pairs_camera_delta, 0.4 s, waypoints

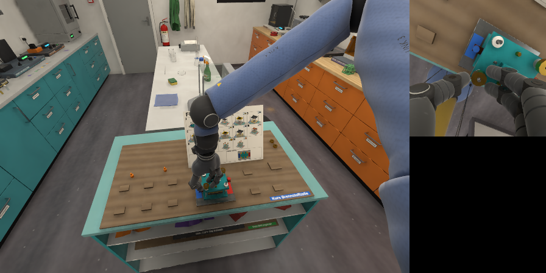R 4 197 711, 0 74 68, 85 -36 39, 24, tips 0 -24 177, 15 22 178, -15 22 178. Base. Head -4 42. Camera 760, 0 -74 -67

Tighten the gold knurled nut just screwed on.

position x=+0 y=+4 z=+4 rotation rx=+0.3 ry=-5.1 rz=-4.6 grip=+1 thumb thumb_x=+0 thumb_y=+1 thumb_z=+0 index index_x=+0 index_y=+0 index_z=+0 middle middle_x=+0 middle_y=+0 middle_z=+0 | base forward=+0 left=+0 turn_left=+0.0 | head pan=-0.1 tilt=+0.0
